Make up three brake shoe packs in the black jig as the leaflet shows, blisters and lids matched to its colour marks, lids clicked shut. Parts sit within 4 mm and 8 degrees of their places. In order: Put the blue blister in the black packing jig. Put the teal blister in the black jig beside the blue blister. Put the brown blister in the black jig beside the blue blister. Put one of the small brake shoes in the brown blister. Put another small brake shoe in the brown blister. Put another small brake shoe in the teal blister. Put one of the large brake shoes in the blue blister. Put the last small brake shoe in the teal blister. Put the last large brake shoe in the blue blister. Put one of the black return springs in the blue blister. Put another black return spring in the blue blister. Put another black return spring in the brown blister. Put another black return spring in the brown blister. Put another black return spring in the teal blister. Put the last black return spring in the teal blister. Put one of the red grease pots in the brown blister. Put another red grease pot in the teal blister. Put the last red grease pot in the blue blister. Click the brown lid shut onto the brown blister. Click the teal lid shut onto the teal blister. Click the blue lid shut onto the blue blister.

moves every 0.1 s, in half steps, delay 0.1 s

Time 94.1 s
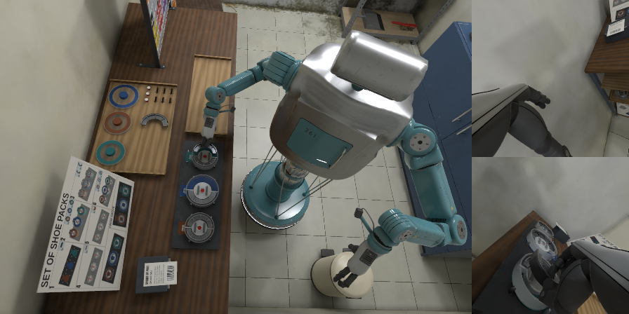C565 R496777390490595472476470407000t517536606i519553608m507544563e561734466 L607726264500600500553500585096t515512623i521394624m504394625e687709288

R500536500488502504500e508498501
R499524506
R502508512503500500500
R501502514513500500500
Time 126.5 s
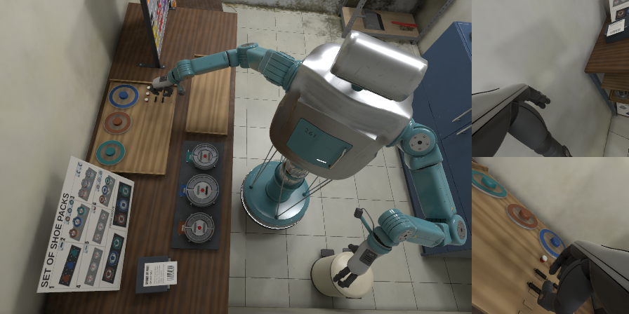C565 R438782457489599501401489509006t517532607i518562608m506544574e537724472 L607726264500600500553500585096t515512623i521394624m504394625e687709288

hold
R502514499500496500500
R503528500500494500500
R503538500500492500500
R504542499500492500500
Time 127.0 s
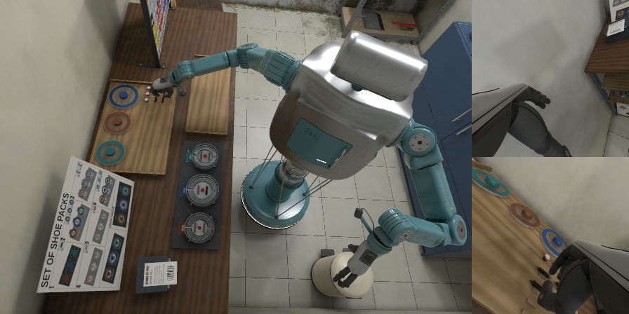C565 R439784457489599501401489507006t517532607i518562608m506544574e537724472 L607726264500600500553500585096t515512623i521394624m504394625e687709288

R502534499
R500522500
R500510500
hold
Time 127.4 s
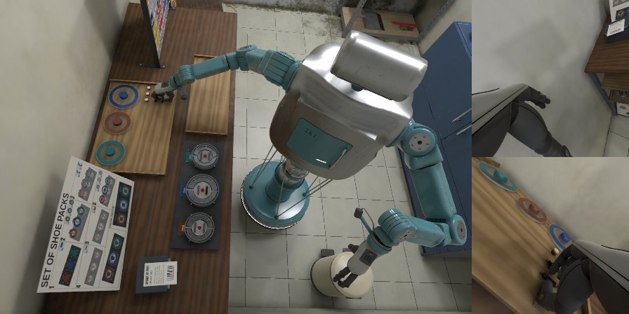C565 R439791457489599500401489504006t517532606i518562608m506544574e537726471 L607726264500600500553500585096t515512623i521394624m504394625e687709288

Rt500502500i500497500
Rt500504500i500495500
hold
R500504500i501495500
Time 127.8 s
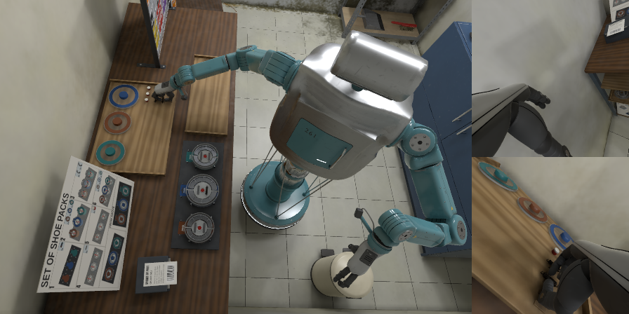C565 R439792457489599500401489504002t517535606i518559608m506544574e537726471 L607726264500600500553500585096t515512623i521394624m504394625e687709288

Ri501495500
Rt501502501i500499500
Rt501502501i500501500
Rt501499500i500498499
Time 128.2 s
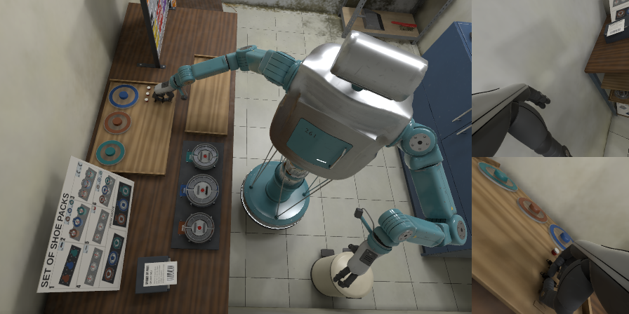C565 R439792457489599500401489504000t517537606i519557608m506544574e537726471 L608726264500600500553500585096t515512623i521394624m504394625e687709288

Rt501501499i501495498m500500498
Rt501503498i501493497m500500497
Rm500500497
Rt501505498i501494497m500500497
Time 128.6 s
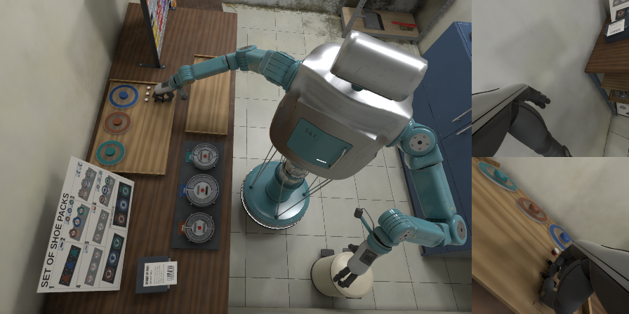C565 R439792457489599500401489504000t517536605i519556608m507544570e537726471 L607726264500600500553500585096t515512623i521394624m504394625e687709288

Rm500500497
Rm500500497
hold
R503502500m500500497
R503494500
R502480499
R502450499m500500497
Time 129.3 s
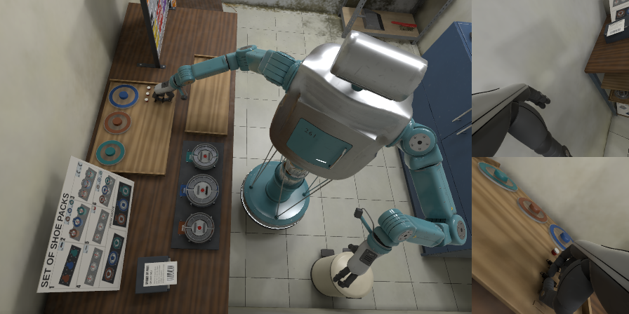C565 R439791457489599500401489504000t517536606i519556608m507544566e537726471 L607726264500600500553500585096t515512623i521394624m504394625e687709288

R504426489
R517432454
R533450416m500501499
R542468392500500497500e513524484
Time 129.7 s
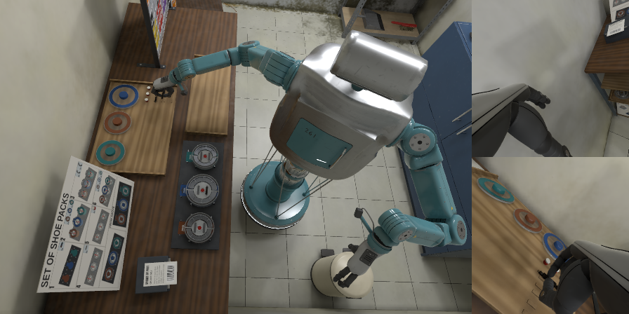C565 R441779453489599500401489504000t518536606i519555608m507544563e539723474 L607726264500600500553500585096t515512623i521394624m504394625e687709288

R546482384e504528476
R548490383e498534468
R547492382500500497500
R547494382
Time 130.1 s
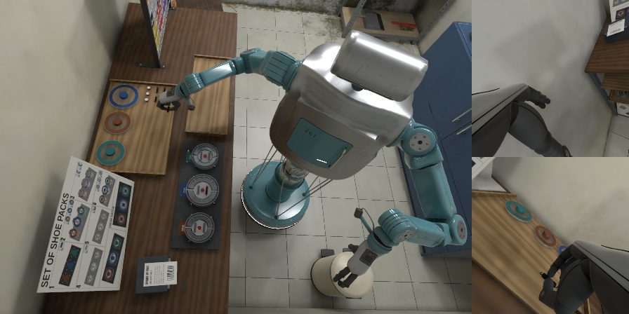C565 R451774429490599501401490504000t518536606i519555608m507545563e541729469 L607726264500600500553500585096t515512623i521394624m504394625e687709288

R547494382
R545496383498498497500
R545498383e472536438
R547502382500500497500e471536428
